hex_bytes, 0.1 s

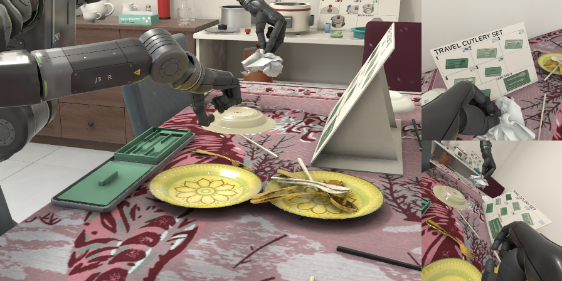R 12 309 1048, 22 94 26, 60 -34 73, 8, tips 18 31 107, 18 64 108, 6 43 74, -10 40 66, -21 39 60. L 144 243 1451, -14 91 -40, -94 0 33, 0, tips 15 -41 125, 24 -50 126, 3 -46 125, -10 -43 56, -22 -42 51. Base. Camera 1197, 0 32 95, 100 1 0

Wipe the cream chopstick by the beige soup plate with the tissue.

800800800800800800EBC800800800800800800800800800800800800800800800800800800800800800FFF800800800800800800800800800800800800800800800800800800
